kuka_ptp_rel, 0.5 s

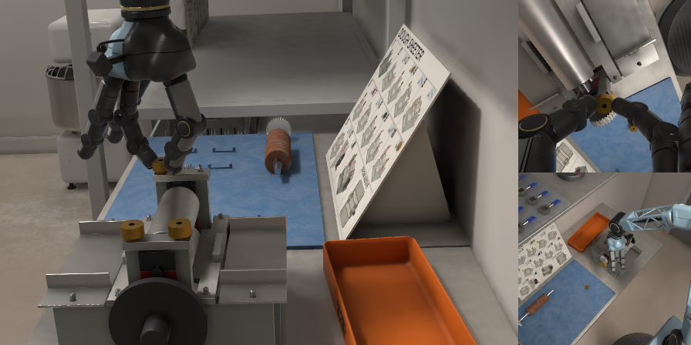R joints 49 36 41 110 -32 46 -143, 646 -190 195, 1 0 -100, -89 47 0, 16, tips 0 -21 175, 30 106 172, 0 18 177, -30 111 168. Torso joints 540. Camera 892 -1083 503, -12 93 -35, 99 11 -4

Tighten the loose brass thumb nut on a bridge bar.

PTP_REL {A1 -9.51, A2 -3.39, A3 -12.77, A4 0.10, A5 10.36, A6 -3.14, A7 43.09}
GRIP(1.3)
SET_index({index_x 0.0, index_y -0.7, index_z 1.0})
SET_ring({ring_x 0.0, ring_y -8.7, ring_z 4.4})
